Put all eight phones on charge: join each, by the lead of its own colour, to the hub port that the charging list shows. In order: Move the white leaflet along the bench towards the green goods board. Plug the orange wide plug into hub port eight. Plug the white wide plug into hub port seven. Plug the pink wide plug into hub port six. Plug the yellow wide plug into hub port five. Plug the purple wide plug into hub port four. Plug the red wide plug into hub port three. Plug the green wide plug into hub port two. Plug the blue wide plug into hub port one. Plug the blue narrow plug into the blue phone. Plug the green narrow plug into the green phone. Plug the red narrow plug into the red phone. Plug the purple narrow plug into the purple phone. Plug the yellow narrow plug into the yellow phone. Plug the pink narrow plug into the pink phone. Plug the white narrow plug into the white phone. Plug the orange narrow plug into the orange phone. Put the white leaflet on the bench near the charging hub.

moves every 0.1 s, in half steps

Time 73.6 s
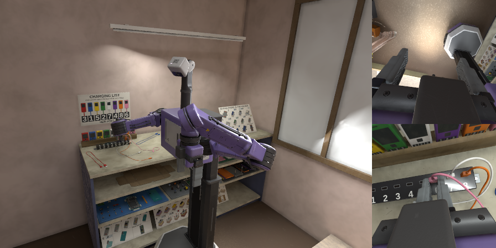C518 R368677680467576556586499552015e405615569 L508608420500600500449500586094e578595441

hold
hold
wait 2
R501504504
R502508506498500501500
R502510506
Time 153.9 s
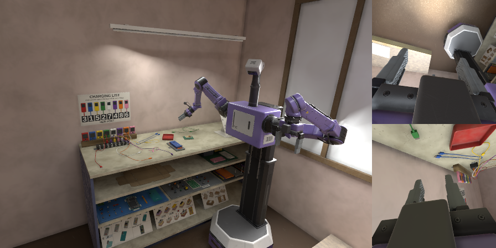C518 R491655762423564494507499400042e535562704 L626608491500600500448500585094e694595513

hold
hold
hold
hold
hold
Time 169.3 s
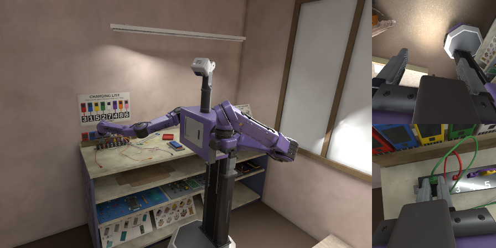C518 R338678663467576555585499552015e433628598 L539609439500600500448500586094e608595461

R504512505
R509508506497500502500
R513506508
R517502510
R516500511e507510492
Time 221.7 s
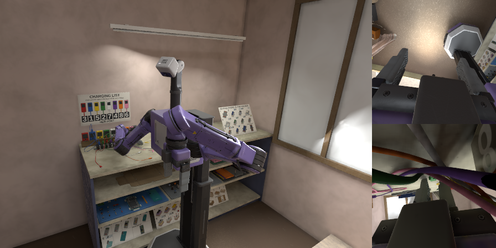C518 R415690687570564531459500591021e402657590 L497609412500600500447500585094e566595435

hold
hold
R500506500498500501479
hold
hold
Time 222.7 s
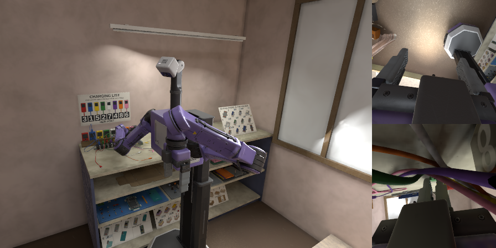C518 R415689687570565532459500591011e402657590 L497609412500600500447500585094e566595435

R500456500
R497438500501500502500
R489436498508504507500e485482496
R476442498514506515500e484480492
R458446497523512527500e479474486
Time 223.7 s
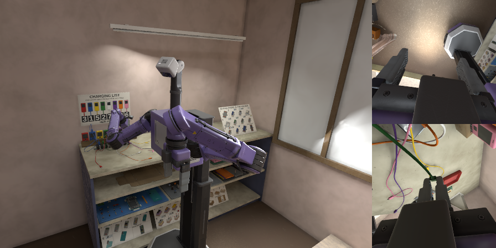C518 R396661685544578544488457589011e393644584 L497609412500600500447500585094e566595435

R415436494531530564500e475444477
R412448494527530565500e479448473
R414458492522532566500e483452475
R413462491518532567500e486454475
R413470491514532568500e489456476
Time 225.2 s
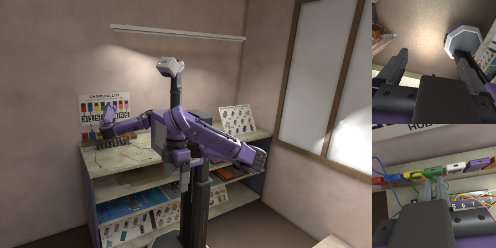C518 R345652684465577554585502552011e386623573 L497609412500600500447500585094e566595435

R471536537
R478532534
R485524526
R491514514
hold
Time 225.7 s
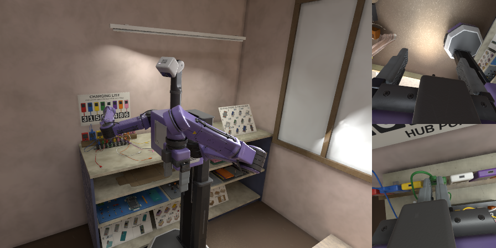C518 R341658690465577554585503552011e385624580 L497608412500600500447500585094e566595435

hold
hold
R501506502
R501510502
R501514502e504514502
R500512500499502498500
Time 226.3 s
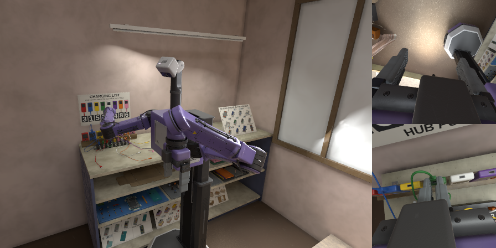C518 R341659690465576554585503552011e385625580 L497609412500600500447500585094e566595435

hold
R500504500
R500504500500500500500
R500504500
hold
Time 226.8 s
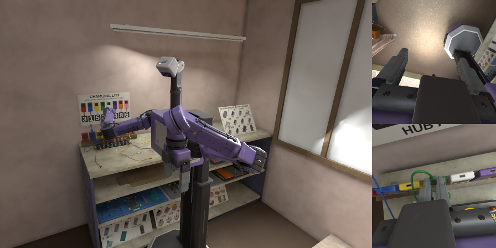C518 R341660690465576554586503551011e385626581 L497609412500600500447500585094e566595435

R500502500
R500500500
R500496500
R502496499
R500496497
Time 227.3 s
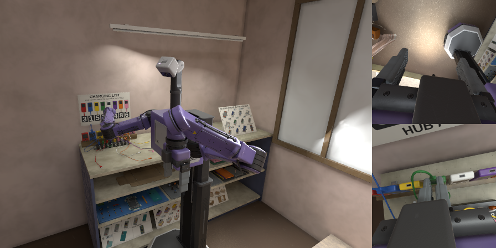C518 R341659690466577554586502551011e385626580 L497609412500600500447500585094e566595435

hold
hold
R500502500
R500506500
R500512500
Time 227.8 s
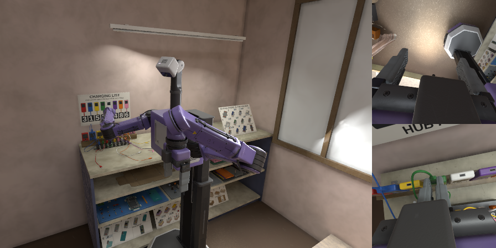C518 R341660689465577554586502551011e385626580 L497609412500600500447500585094e566595435

R500518500499500498500
R500522503
R500526503
hold
hold
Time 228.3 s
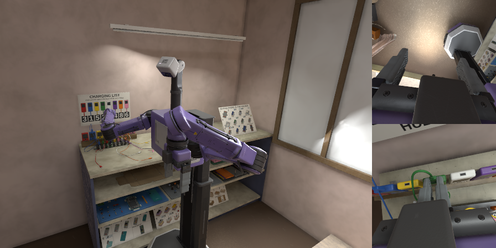C518 R341661689465576555586502551011e386627580 L498609412500600500447500585094e566595435

R498508501
R500502500499500498500
R500500500
hold
hold
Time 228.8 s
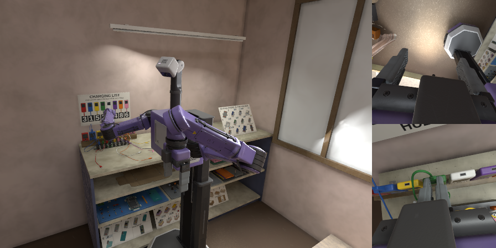C518 R341661689466576555586502551011e386626580 L497609412500600500447500585094e566595435

hold
R500500500500500500510
R500500500500500500506
R500498500e501504502
R505488494e501500494
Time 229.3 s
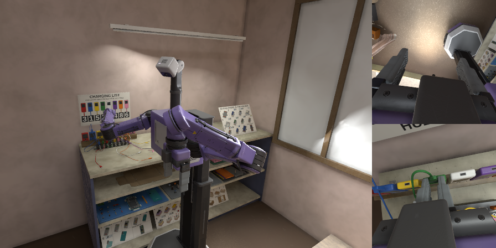C518 R341661689466577554586502551017e386626580 L497608412500600500447500585094e566595435

R511474484e502496486
R517460472
R521450461497500500500
R523458450492498493500
R523476435485498484500e502462463
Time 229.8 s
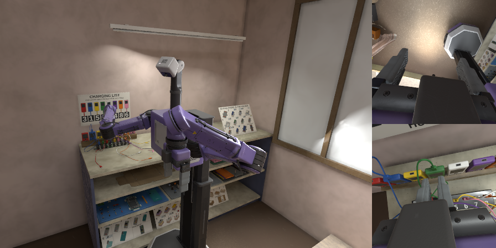C518 R345653682467578552585502552017e386623574 L497609412500600500447500585094e566595435

R522502413475498474500e505464461
R522524393465496464525e507460460
R525536373457496457500e507448462
R525540361451494452500e506444468
R527540354448494451500e507438472
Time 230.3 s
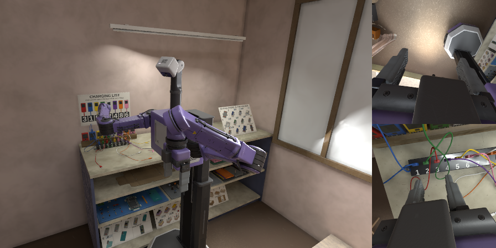C518 R350658657490596527583493555042e388613565 L497609412500600500447500585094e566595435

R529538353448492451500e504440479
R529536353447492453500e506440485
R529534353445492454500e504444495
R526532352443492455500e501444504
R526530352442492456500e498444514
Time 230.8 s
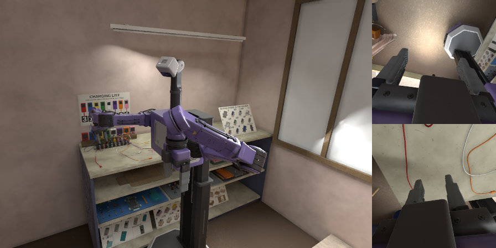C518 R356665628519598493577489563042e389601561 L497609412500600500447500585094e566595435

R526528352440494457500e496452521
R526526352441494459500
R524524359444494462500
R521522369446496465500
R516524395454498472500e486494538
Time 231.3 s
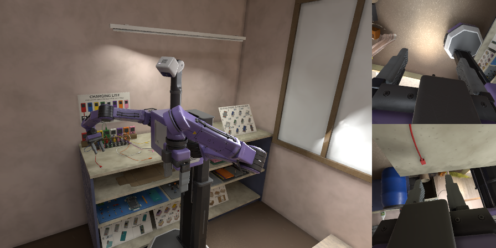C518 R362672595549574454571496570042e388592567 L497609412500600500447500585094e566595435

R511526422466498478500
R506536455480498487500
R503542478491500494500
R502542493
R502534499
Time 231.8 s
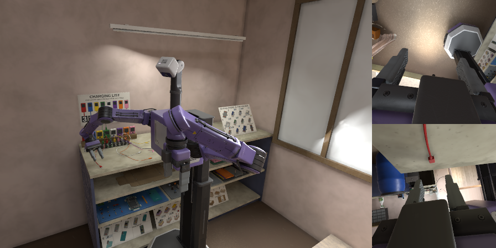C518 R363680587555564446571499571042e386596571 L497609412500600500447500585094e566595435

R500520500
hold
hold
hold
R508512494498500501479
R514526489498502501500
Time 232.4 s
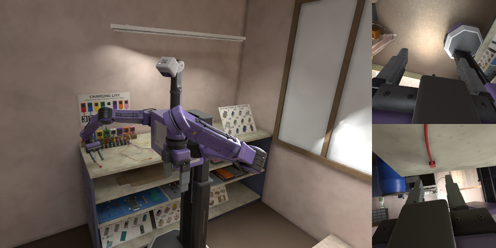C518 R363682586554564446571500571042e385598571 L497609412500600500447500585094e566595435

R519540486e502530483
R516542488
R510536493
R505526496
R500514500
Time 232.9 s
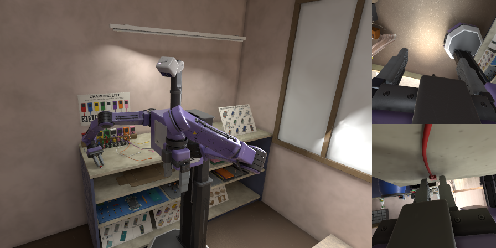C518 R366689584554564445571500570021e386604569 L497609412500600500447500585094e566595435

R500506500
hold
R500504500500500500479
hold
hold
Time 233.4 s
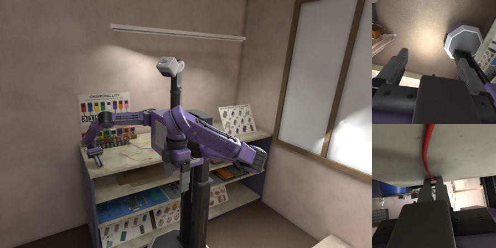C518 R366690584554564445571500570011e386604569 L497609412500600500447500585094e566595435

hold
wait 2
R500490500
R500474500
R498452501
R498438504501500502500e509456488
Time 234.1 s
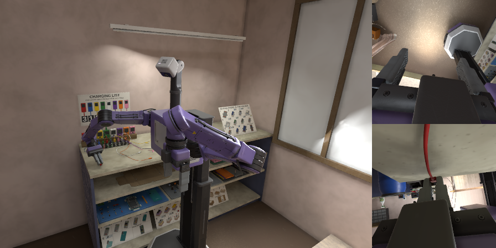C518 R366685584553564445571500570011e386601569 L497609412500600500447500585094e566595435

R489438516508500504500
R475446534517502510500
R454456562528502517500
R437462586539504525500e504492492
R424464605547504532500e503506490
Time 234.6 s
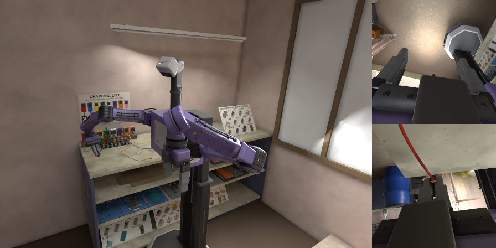C518 R357674596544579457573496568011e387594567 L497608412500600500447500585094e566595435

R416462614552506536500e502518489
R411458620555506539500e501522492
R410456623556508541500e498526497
R409454624554508542500e494530505
R409452624553508543500e493534508
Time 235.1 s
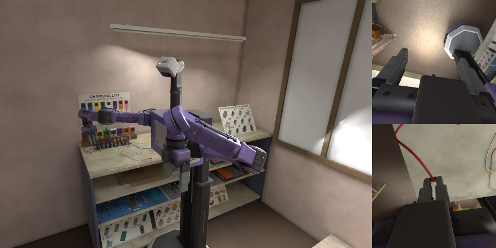C518 R340666619520597488578492562011e387598567 L497609412500600500447500585094e566595435

R406450624553508543500e492536513
R406450624552508546500e492542516
R406448624552508546500e490542523
R409448622551508547500e491544527
R417454613545506543500e490544533
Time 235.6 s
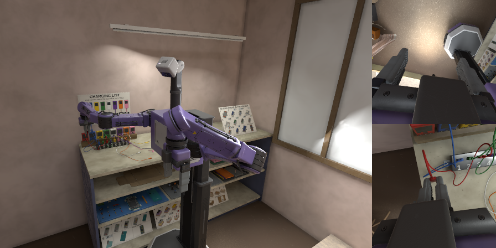C518 R318653648486595528584496554011e385606572 L497609412500600500447500585094e566595435

R429466599536506538500e493540533
R442488579526504528500e492536539
R454510565516502518500e494530542
R464528552e495526546
R473538543504500505500
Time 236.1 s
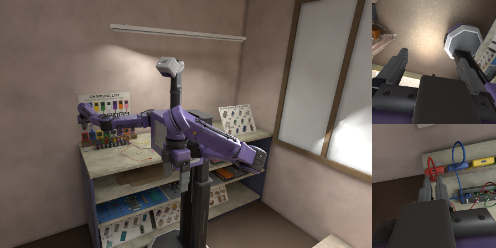C518 R307653664472586543586502552011e383613581 L497609412500600500447500585094e566595435

R480536533
R485528524
R492516513
hold
hold
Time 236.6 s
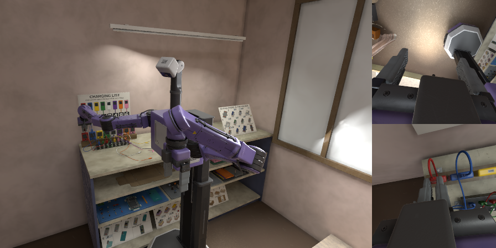C518 R305658668472586543586502552011e382615587 L497609412500600500447500585094e566595435

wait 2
R500506500
R498512501502500499500
R500516503
R500512503
R500508500
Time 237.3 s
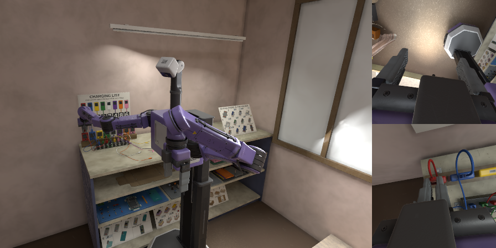C518 R305660668472585544586501552011e382616588 L497609412500600500447500585094e566595435

hold
hold
hold
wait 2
R500510500497500500500
R498516501
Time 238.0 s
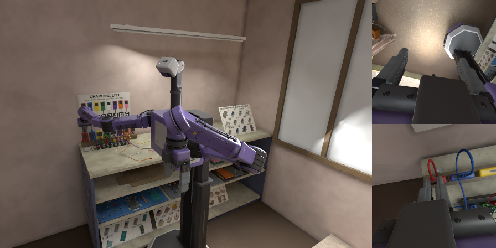C518 R305660668472585544586502552011e382616588 L497609412500600500447500585094e566595435

R498522501496500498500
R498528501
hold
hold
R497516500
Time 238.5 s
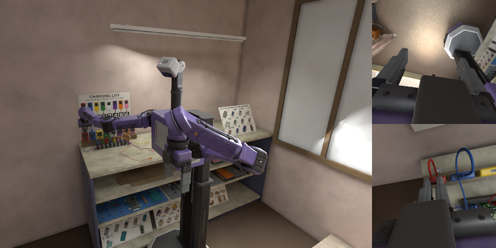C518 R305661668471585544586503552011e382617588 L498609411500600500447500585094e566595435

R497510500498500497500
R499508498
hold
hold
hold
R500504500499500498510
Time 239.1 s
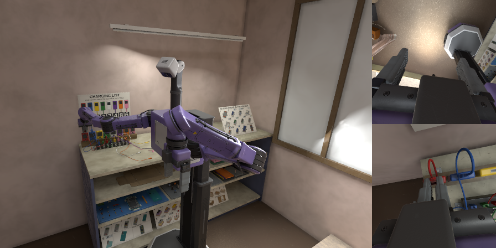C518 R305661668471585544586502552011e382616587 L497609412500600500447500585094e566595435

R500500500500500500504
R498494501e503504498
R500486503
hold
R503494500
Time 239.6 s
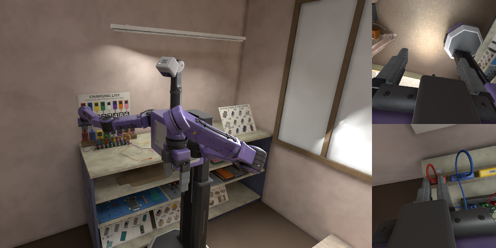C518 R305659669471585544586502552015e382616587 L497609412500600500447500585094e566595435

hold
R500500500500500500485
hold
hold
R499504498499500498500
R499508498498500497500
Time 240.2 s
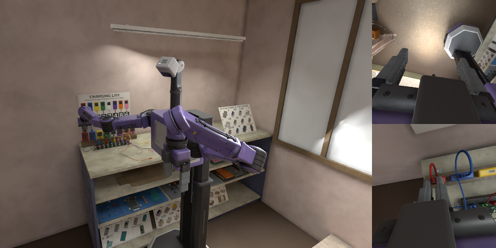C518 R305659668472585544586502552011e382616587 L497608412500600500447500585094e566595435

R497516500
R498522501496500498500
R496524501
R497520500
R497510500
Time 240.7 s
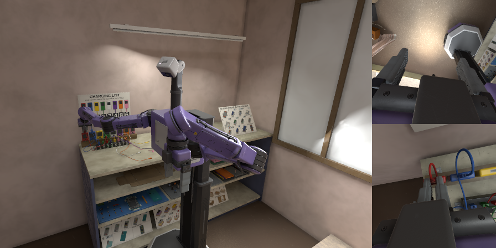C518 R305660668472585544586502551011e382616589 L498609412500600500447500585094e566595435

R499500498500500500500
R499498498
hold
hold
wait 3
R499498498
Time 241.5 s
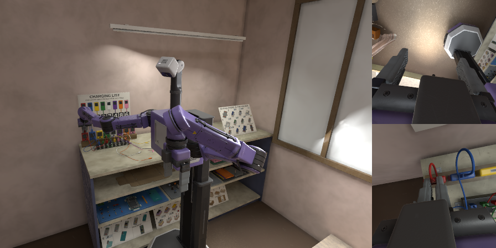C518 R305660668472585544586502551011e382616588 L497608412500600500447500585094e566595435

hold
hold
R500498500500500500510
R500498500500500500506
R502498499
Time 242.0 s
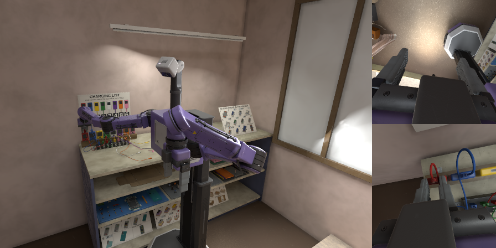C518 R305660668472585544586502551019e382616588 L497608412500600500447500585094e566595435

R504488495
R507476490
R513458480e501486472
R521446474e502482463
R537450472496500498500e505478456
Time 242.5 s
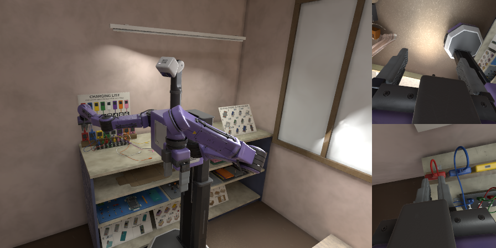C518 R306655666472585544586502551017e382614583 L497608412500600500447500585094e566595435

R552462476491500494500e506472458
R581488481484500489500e509476456
R608508483479500486525e507474460
R635522486474500482500e510474460
R651528484470500480500e510468467
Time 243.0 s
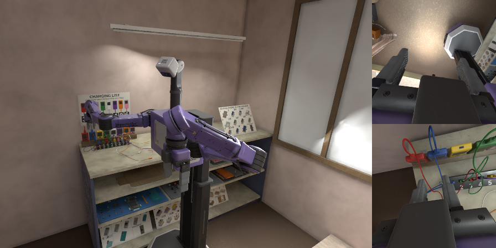C518 R325651661478591534586502551042e384608573 L497609412500600500447500585094e566595435

R658528483469500479500e507466477
R661530481466500478500e505468486
R661528481466500478500e502468499
R661528481466500478500e499472508
R661528481467500477500e496476518
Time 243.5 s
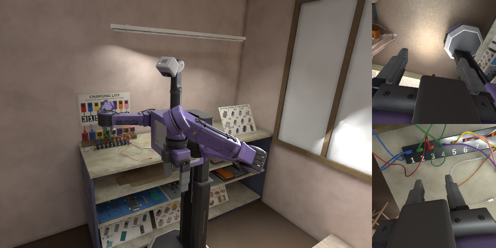C518 R359657657491599511586502551042e385601570 L497609412500600500447500585094e566595435

R661528481467500477500e493482528
R661526481466500478500e491486537
R661526481466500478500e488494547
R662524482466500478500e485504554
R661522484467500477500e486516564
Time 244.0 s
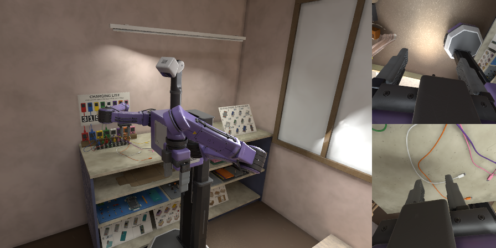C518 R393662653506599486586502551042e384599577 L497608412500600500447500585094e566595435

R662522482467500477500e486528571
R661522481466500478500e487536575
R661522481466500478500e491546584
R661520484466500478500e496558591
R661520484467498477500e505564596
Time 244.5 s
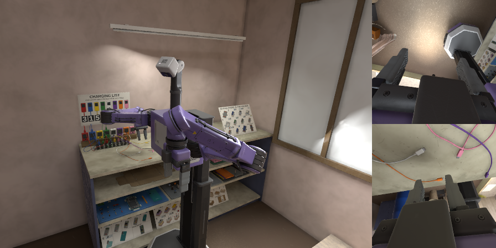C518 R428667649521590463586501551042e381607594 L497609412500600500447500585094e566595435

R661518484469498479500e515572599
R661518484469500479500e523576600
R661516484469500479500e535578602
R652516485470500480500e542572599
R640516487471498482500e548562589
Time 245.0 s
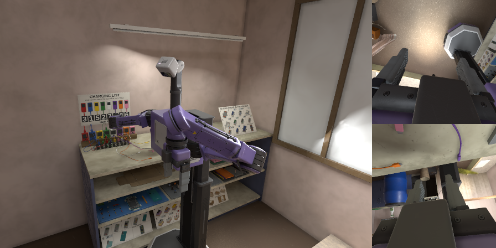C518 R462671645533575443586501551042e387622616 L497608412500600500447500585094e566595435

R613518490478498484500e542548569
R585524493483498488500e536536551
R550534497491498492500
R526542498
R508542501
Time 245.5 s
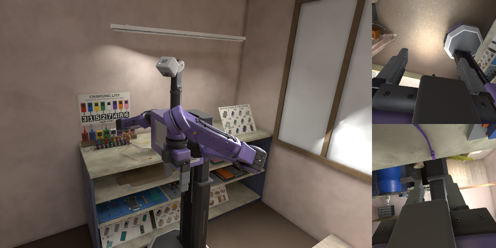C518 R480677643539565434586501551042e394630627 L497608412500600500447500585094e566595435

R503534500
R500520500
R500510500500500500500
hold
hold
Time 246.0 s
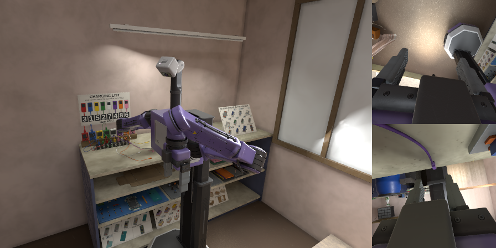C518 R480682643539564434586500551042e394630628 L497609412500600500447500585094e566595435

hold
hold
hold
R501500502
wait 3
R498496501
R498492501499498498500
R498482501495496496500
